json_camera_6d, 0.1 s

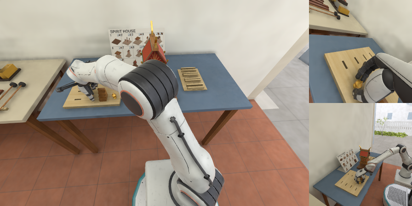R -405 -46 788, 0 63 78, -56 -64 52, 31, tips 22 39 176, 34 92 178, 9 92 178, -14 57 94, -30 56 84. Base. Head -4 51. Camera 615, 0 -63 -78
{"arm": {"position": [-0.405, -0.046, 0.788], "rotation": [-0.827, 0.436, -0.356, -0.563, -0.645, 0.517], "gripper": 0.031, "thumb": [0.022, 0.039, 0.176], "index": [0.034, 0.092, 0.178], "middle": [0.009, 0.092, 0.178], "ring": [-0.014, 0.057, 0.094], "little": [-0.030, 0.056, 0.084]}, "base": [0.000, 0.000, 0.000], "head": [-0.069, 0.889]}

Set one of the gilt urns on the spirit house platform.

{"arm": {"position": [-0.405, -0.046, 0.788], "rotation": [-0.827, 0.436, -0.356, -0.563, -0.645, 0.517], "gripper": 0.023, "thumb": [0.022, 0.043, 0.176], "index": [0.034, 0.087, 0.178], "middle": [0.009, 0.087, 0.178], "ring": [-0.014, 0.057, 0.093], "little": [-0.030, 0.056, 0.084]}, "base": [0.000, 0.000, 0.000], "head": [-0.070, 0.889]}
